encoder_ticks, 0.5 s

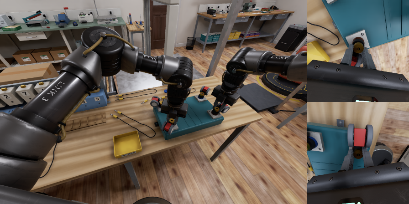R joints 106 21 -127 72 -65 24 4, 631 -266 111, 0 0 -100, -67 -74 0, 24. L joints 104 -5 -110 87 -70 15 -6, 500 -20 112, 0 0 -100, -14 -99 0, 25. Torso joints 702. Base. Camera 131 13 601, 70 11 -70, 16 -99 0
3253,2283,607,2866,1313,2320,2093,24,3227,1994,798,3036,1255,2215,1981,25,702,0,0,2048

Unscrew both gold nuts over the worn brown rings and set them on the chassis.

3255,2275,601,2868,1322,2318,1362,0,3214,1985,814,3014,1234,2207,2707,0,704,0,0,2048
